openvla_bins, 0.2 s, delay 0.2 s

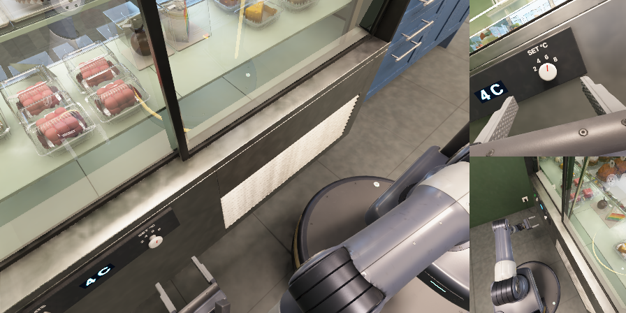R -137 287 686, -65 -61 46, 76 -45 47, 90. Camera 1235, -3 -57 -82

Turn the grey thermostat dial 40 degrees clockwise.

128 128 128 128 128 128 209
